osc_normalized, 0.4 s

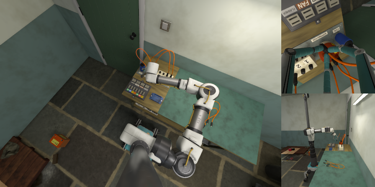R 570 234 178, 38 26 -89, 71 53 46, 12, tips 0 -21 200, 9 1 196, -8 1 196. Base. Camera 43 23 1069, 32 17 -93, 47 -88 0

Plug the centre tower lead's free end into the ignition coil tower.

[0.217, 0.310, 0.074, 0.161, -0.216, -0.210, 0.86, 0.000, 0.000, 0.000, 0.000, 0.000, 0.000, 0.000, 0.000, 0.000, 0.000, 0.000, 0.000]
